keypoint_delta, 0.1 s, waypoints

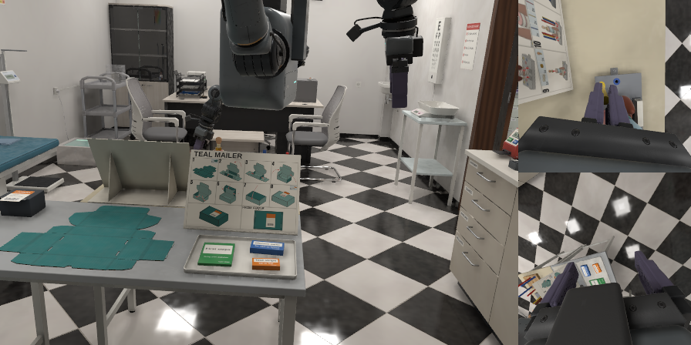R 296 100 956, 16 97 16, -21 19 -96, 94. L -269 507 2031, -32 94 10, 31 0 95, 11. Base. Camera 681, 1 28 96, 100 -4 0

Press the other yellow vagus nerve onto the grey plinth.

R500500500 L500513501498500489504500509 B500500500
